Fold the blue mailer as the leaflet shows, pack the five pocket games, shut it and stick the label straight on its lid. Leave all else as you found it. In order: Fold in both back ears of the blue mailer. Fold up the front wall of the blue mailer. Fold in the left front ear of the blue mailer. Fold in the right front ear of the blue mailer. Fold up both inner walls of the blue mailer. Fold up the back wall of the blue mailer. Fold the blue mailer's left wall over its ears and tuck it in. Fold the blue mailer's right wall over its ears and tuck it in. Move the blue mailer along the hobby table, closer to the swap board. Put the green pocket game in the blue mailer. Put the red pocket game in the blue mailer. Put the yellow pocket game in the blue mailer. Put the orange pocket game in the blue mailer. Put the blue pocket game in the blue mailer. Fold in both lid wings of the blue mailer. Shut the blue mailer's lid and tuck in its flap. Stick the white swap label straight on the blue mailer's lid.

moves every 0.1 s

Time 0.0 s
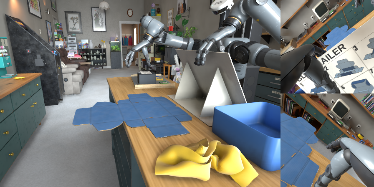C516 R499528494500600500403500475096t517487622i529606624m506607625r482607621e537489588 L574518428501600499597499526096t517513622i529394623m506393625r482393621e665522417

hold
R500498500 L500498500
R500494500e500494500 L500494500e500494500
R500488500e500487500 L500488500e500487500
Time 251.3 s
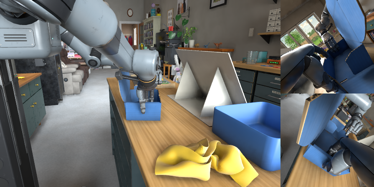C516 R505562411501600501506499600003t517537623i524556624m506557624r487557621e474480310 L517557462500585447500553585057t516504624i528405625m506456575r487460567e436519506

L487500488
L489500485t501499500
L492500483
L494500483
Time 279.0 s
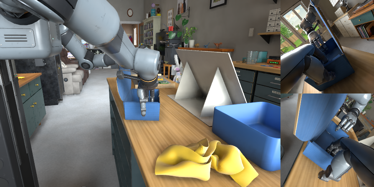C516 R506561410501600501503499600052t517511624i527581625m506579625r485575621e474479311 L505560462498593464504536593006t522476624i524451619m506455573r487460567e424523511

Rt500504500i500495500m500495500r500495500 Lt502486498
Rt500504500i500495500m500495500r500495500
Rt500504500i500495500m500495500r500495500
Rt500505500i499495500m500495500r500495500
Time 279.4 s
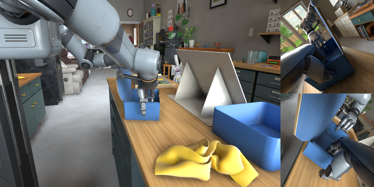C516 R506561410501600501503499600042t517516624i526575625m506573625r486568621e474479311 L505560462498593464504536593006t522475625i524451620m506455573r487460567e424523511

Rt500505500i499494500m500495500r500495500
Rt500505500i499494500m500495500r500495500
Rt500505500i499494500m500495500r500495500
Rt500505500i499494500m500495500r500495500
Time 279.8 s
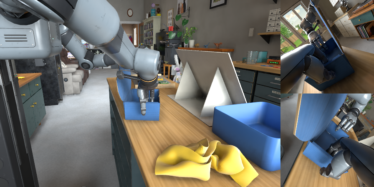C516 R506561410501600501503499600029t517522624i525567625m506567625r486562621e474479311 L505560462498593464504536593006t522475625i524451620m506455573r487460567e424523511

Rt500506500i499494500m500495500r500494500
Rt500506500i499494500m500495500r500494500
Rt500506500i499494500m500495500r500499500
Rt500506500i499494500m500495500
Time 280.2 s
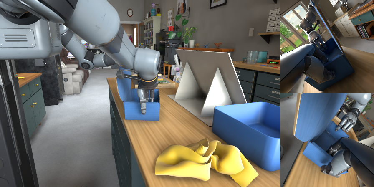C516 R506561410501600501503499600016t517528624i525561625m506561625r486559622e474479311 L505560462498593464504536593006t522475625i524451620m506455574r487460567e424523511

Rt500506500i500497500m500495500
Rt499506500i500499499m500499500
Rt499506500m500501500
Rt500506499m500501499
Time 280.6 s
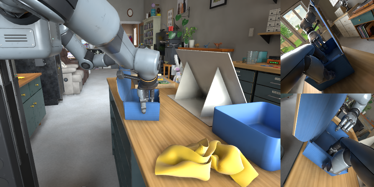C516 R506561410501600501503499600008t516535624i525560625m506560625r486559621e474479311 L505560462498593464504536593006t522475625i524451620m506455574r487460567e424523511

Rt500506500
Rt500503499i500498499m500498499r500499499
R498500501500501500500t501511496i499492497m500495498r500497499
R494500503500503500500t503520492i499487496m500492498
R493500503500503501500t504525489i499485495m500492497r500496499e499500499
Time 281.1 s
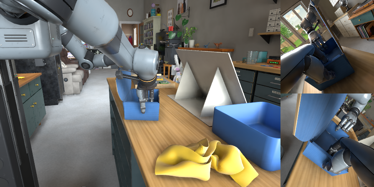C516 R505561411501600500505500600005t516538624i525559624m506559624r486558621e473480310 L505560462498593464504536593006t522475625i524451620m506455574r487460567e424523512

Re500498499
Rt504526489
hold
L500502499
R500498501 L500500499
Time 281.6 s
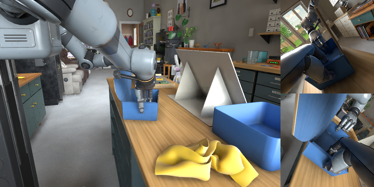C516 R504561411500600500507500600004t516538624i525558624m506558624r487557621e473479310 L505560462498593465504535593006t522475625i524451620m506455574r487460567e424523512

R500494501 L500496499
R502488501500499499500 L499490499499499500500
R503483501500497499500 L497484499499497500500t501493498
R507480500500493500500 L494480498500493500500t501491498
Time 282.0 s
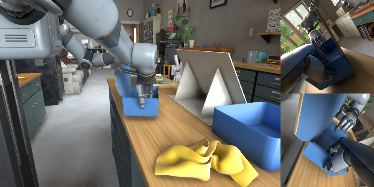C516 R505556411500600500503500600004t516538624i525558624m506558624r486557621e474477310 L505555462500593464500536593006t522476625i524451620m506455574r487460567e423523513

R512479501500489500500 L492478498500489500500t501489498
R515479502500487500500 L490479499499487500500t502486498
R515481503500486500500 L489482498499487500500
R515484503500485500500 L489487497500487500500t502485497
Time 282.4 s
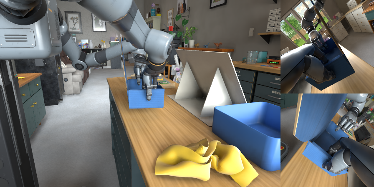C516 R511548411501600500484500599004t516538624i525558624m506558624r486557621e477473313 L501547462507594465482535592006t522475625i524451620m506455574r487460567e413524516

R515489504500485500500 L490490496500486500500
R510493504500489500500 L493494497499490501500
R504497502 L497498498499496500500
R501499501
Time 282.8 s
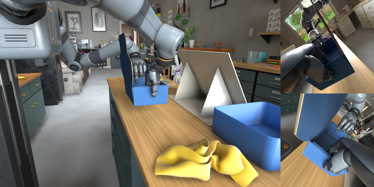C516 R515545412501600500472500596004t516538624i525558624m506558624r486557621e481474316 L498545461511594466471535589006t522475625i524451620m506455574r487460567e405526516

hold
hold
B500500502
B500500507
B500500514
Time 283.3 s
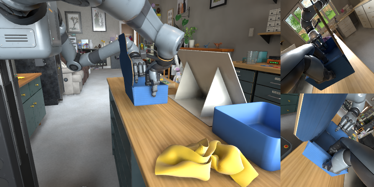C516 R515545413500600500470500596004t516538624i525558624m506558624r486557621e482474317 L498545462511594466470535589006t522475625i524451620m506455574r487460567e404526516

B500500522
L500500500499500500500 B500500529
R499500502 B500500535
B500500541
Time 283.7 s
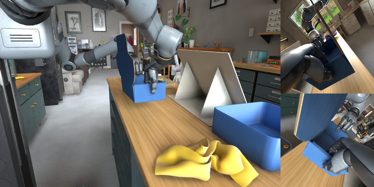C516 R514545425500600500462500592004t516538624i525558624m506558624r486557621e489474325 L493545472514593467462536585006t522475625i524451620m506455574r487460567e396526517

L501500500 B500500547
B500500553
R499499502 L500499500 B500500557
B500500562
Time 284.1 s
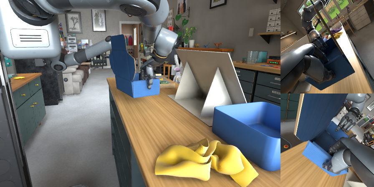C516 R510545445500600500447500585004t516538624i525558624m506558624r486557621e502474341 L482545488519593470449536578006t522475625i524451620m506455574r487460567e379526516

B500500567
B500500571
B500500575
R499500501 B500500578
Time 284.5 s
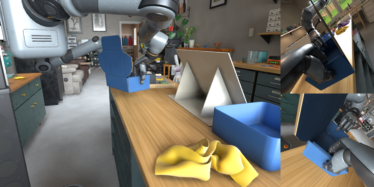C516 R501545470500600500430500571004t516538624i525558624m506558624r486557621e515474366 L463545505525593475433536565006t522475625i524451620m506455574r487460567e358526511

L500500500500500500500 B500500581
B500500582
B500500584
B500500584
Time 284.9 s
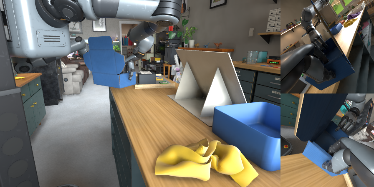C516 R483545495500600500414500552004t516538624i525558624m506558624r486557621e523474397 L438545520531594482419535546006t522475625i524451620m506455574r487460567e335526499

B500500585
B500500584
B500500583
B500500582
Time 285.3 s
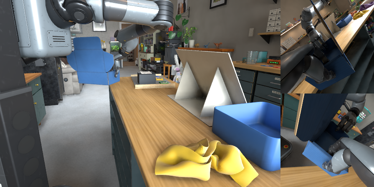C516 R463545513500600500405500532004t516538624i525558624m506558624r486557621e522474431 L413545528534594490410535527006t522475625i524451620m506455574r487460567e315526482

B500500580
B500500577
B500500573
B500500569
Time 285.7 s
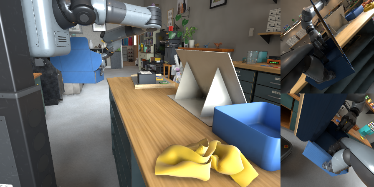C516 R434545528500600500400500506004t516538624i525558624m506558624r486557621e515474461 L383545529535594499407535503006t522475625i524451620m506455574r487460567e301526462

B500500565
L502500500 B500500560
B500500555
B500500550
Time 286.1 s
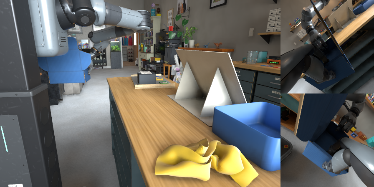C516 R416545533500600500401500490004t516538624i525558624m506558624r486557621e504474482 L364545526535594504407535488006t522475625i524451620m506455574r487460567e293526444

B500500544
B500500537
R500499500 B500500531
B500500525
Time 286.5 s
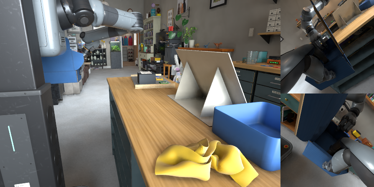C516 R400545535500600500403500477004t516538624i525558624m506558624r486557621e495474495 L350545522534594509410535476006t522475625i524451620m506455574r487460567e290526432

B500500518
R501500500 L503500501 B500500511
hold
B506500500
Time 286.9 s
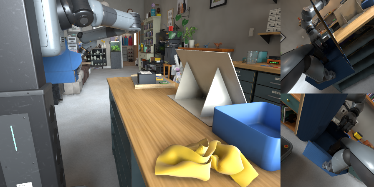C516 R397545535500600501403500474004t516538624i525558624m506558624r486557621e492474499 L347545520534594510410535473006t522475625i524451620m506455574r487460567e290526428

B518500499
B530500499
L499502505 B541500500
B550500500
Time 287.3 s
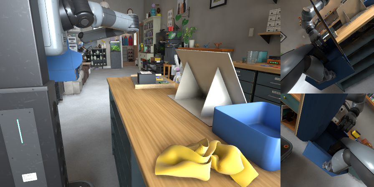C516 R393545549500600501403500474004t516538624i525558624m506558624r486557621e489474510 L344544535534594510410535474006t522475625i524451620m506455574r487460567e287526440

B557500500
B562500500
B564500500
B563500500
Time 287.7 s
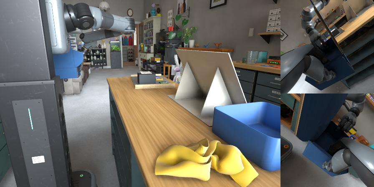C516 R388545572500600501403500474004t516538624i525558624m506558624r486557621e482474536 L338544558534594510410535474006t522475625i524451620m506455574r487460567e280526466

B559500500
B554500500
B546500500
B536500500
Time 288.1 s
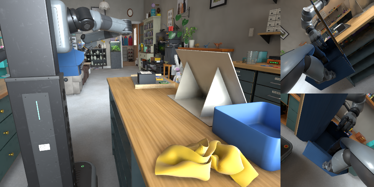C516 R382546596500600500403500474004t516538624i525558624m506558624r486557621e477474559 L332545581534594510410535473006t522475625i524451620m506455574r487460567e275526489

B524500500
B512500500
B503500498
B499500493
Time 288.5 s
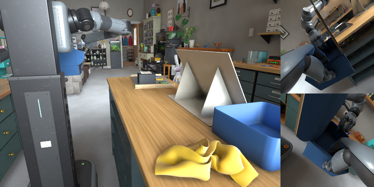C516 R380545602500600500403500475004t516538624i525558624m506558624r486557621e475474566 L331545587534594510410535474006t522475625i524451620m506455574r487460567e273526495

B499500485
B500500477
R500501501t504526488m500495498r500497499 L502501502 B500500470
B500500464
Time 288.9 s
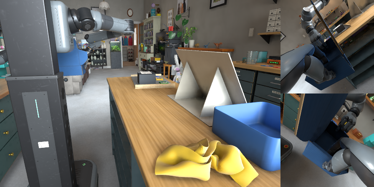C516 R389546601500600500402500482004t516538623i525558624m506558624r486557621e480474559 L339545590535594507409535480006t522475625i524451620m506455574r487460567e274526501

L502499500 B500500459
B500500453
B500500448
R500500500 L502500501 B500500442
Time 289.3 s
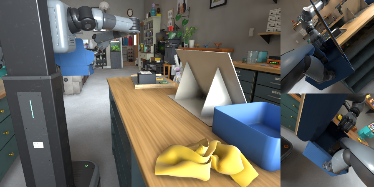C516 R407545598500600500400500497004t516538623i525558624m506558624r487557621e490474544 L356545594535594502407535494006t522475625i524451620m506455574r487460567e278526516

B500500438
B500500433
R500499499 B500500429
B500500425
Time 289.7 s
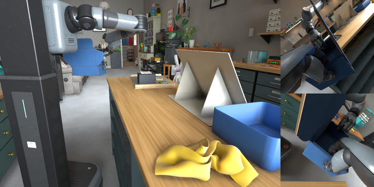C516 R431545589500600500401500517004t516538623i525558624m506558624r486557621e501474519 L380545596535594495407535514006t522475625i524451620m506455574r487460567e288526534

L502500500 B500500422
B500500419
R500500499 B500500417
L502499499500501499500 B500500416
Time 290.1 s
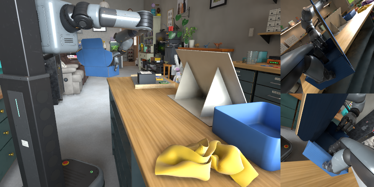C516 R456545572500600500409500541004t516538623i525558624m506558624r487557621e507473488 L409545592533594486414535536006t522475625i524451620m506455574r487460567e303526554

B500500416
B500500415
B500500416
B500500417
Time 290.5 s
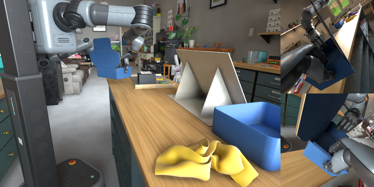C516 R477545548500600500422500563004t516538623i525558624m506558624r487557621e505473454 L436545580528593478426536557006t522475625i524451620m506455574r487460567e325526570

B500500418
B500500420
B500500423
B500500427
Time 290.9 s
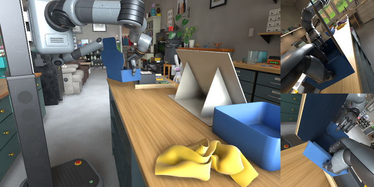C516 R490545522500600500439500579004t516538623i525558624m506558624r487557621e495473424 L458545562522593472441536573006t522475625i524451620m506455574r487460567e348526580

B500500430
B500500434
R499500501 L500500500 B500500439
B500500445
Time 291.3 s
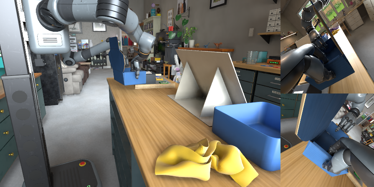C516 R496545499500600500456500590004t516538623i525558624m506558624r487557621e481473401 L472545545516593468457536583006t522475625i524451620m506455574r487460567e369526583

R499500502 B500500451
B500500456
B500500462
L500499499 B500500468
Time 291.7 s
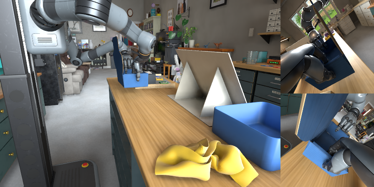C516 R498545484501600500468500595004t516538623i525558624m506558624r487557621e469474388 L480545532512593466468536588006t522475625i524451620m506455574r487460567e383526583

B500500475
B500500482
R499499502 L500500500 B500500489
B500500495
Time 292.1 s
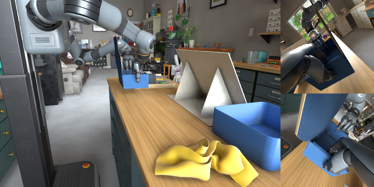C516 R498545478501600500472500596004t516538623i525558624m506558624r487557621e464474382 L482545527510593466472536589006t522475625i524451620m506455574r487460567e389526583

R499500502 L500500500
hold
hold
L500499499500500500500
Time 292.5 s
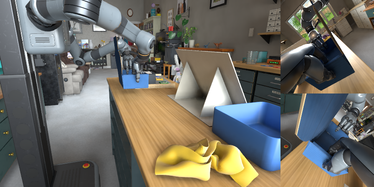C516 R498545478501600500472500596004t516538623i525558624m506558624r487557621e463474382 L482545527510593466472536589006t522475625i524451620m506455574r487460567e389526583

hold
hold
R500500501
R500504501e500505500 L501504499e500505499
R500512501e500512500 L501512499e500513499
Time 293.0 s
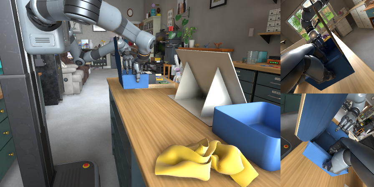C516 R498546478501600500472500596004t516538623i525558624m506558624r486557621e464474382 L482545527510594466472535589006t522475625i524451620m506455574r487460567e389526583

R500520501e500519500 L501520499499500500500e500519499
R500524501e500522500 L501524499e499521499
R499524501e500522500 L500524499e500521499
R499521500e500521500 L500521499e500521499
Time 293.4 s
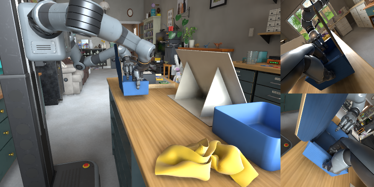C516 R498556478501600500472500596004t516538623i525558624m506558624r486557621e464483383 L482555527510593466472536589006t522475625i524451620m506455574r487460567e389535582

R499517500e500519500 L500517499e501520500
R500510501e500514499 L500510499e502516501
hold
Lt500495498
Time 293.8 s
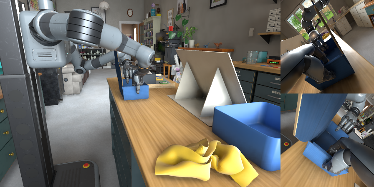C516 R498561478501600500472500596004t516538623i525558624m506558624r487557621e464489382 L482560527511593466472536589006t522475625i524451620m506455574r487460567e389541583

Lt501493498
Lt501490497
Lt502486497
Rt502513495i500493497m500497499r500498499 L501502499t496506500i502482505m500501500r500500499
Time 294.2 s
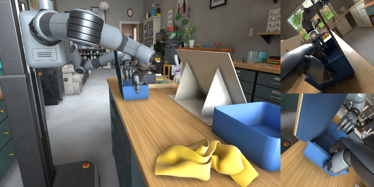C516 R498561478501600500472500596004t516538623i525558624m506558624r487557621e464489382 L482560527511593466472536589007t522476624i524452619m506455574r487460567e389541583

R499501500t500499500i500499500m500499500r500499500 Lt497489496i501486503m500501498r500500497
Ri500501500m500501500r500501500 Lt499475491i500501498m500500497
R500501500t500499500i500502500m500502500r500502500 L500503500i499512494m500500497r500500497
Rt500501499i500503500m500503500r500504500 L500501499t501481493i499511495m500500497r500500497
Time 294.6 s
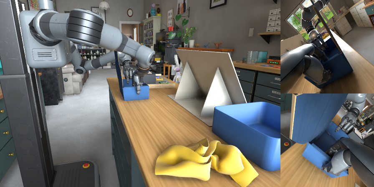C516 R498561478501600500472500596011t516532624i525560624m506559625r486558621e463489382 L482561527510593466472536589001t518468621i524445620m506455570r487460563e389541583

Rt501502499i500504500m500504500r500504500 Li499506497m500500497r500500497
R500497501t501495499i501508500m500508500r499508500 L501497499m500500497r500500497
R500492501t501489499i501513500m500513500r499511500 L501492500t502487495m500500497r500500497
R500484500t501488498i501510500m500510500r499511500 L501485502i500507496m500500497
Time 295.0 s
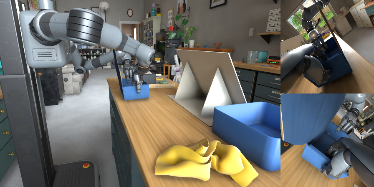C516 R498559478500600500472500596030t517524624i526570624m506570625r486568621e464489382 L482558527510593466472536589000t518465620i524443621m506455566r487459560e389541583

R501477499t501490499 L500479504i500508496m500500497r500499497
R503472494t500497500 L500473511500499500500t502490496m500500497
R505469486t500501501 L501467522501497501500i499510495
R506472476500501500500t500503501 L502467532501493502500r500499499
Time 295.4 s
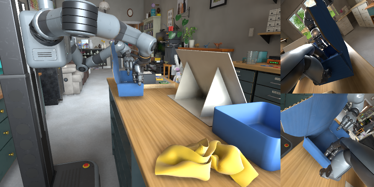C516 R500546474501600500473500596038t517518623i526574624m506573625r485573621e461483380 L483546534511594467468535588000t517464620i525442621m506455563r487458557e391538586

R506480467500503501500 L502475540501488503500t503492497i499511495
R506488461500503501500 L501483544502485504500r500499499
R507492459500503500500 L502488545503484504500
R507493459500504500500 L504491544503484504500t503491497
